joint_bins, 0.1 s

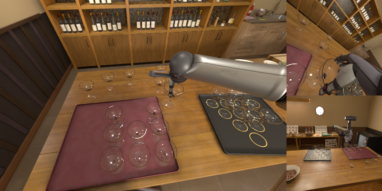R joints 136 36 61 107 -92 -72 81, 514 -71 1158, 0 0 -100, 98 -21 0, 81, tips 9 -7 104, 18 87 103, 3 88 103, -12 87 101. Torso joints 824. Base. Camera 131 9 1498, 68 9 -72, 13 -99 0

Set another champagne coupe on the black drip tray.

130 136 123 128 125 123 130 211 128 128 128 128 128 128 128 128 128 128 128 128 128 128 128 128
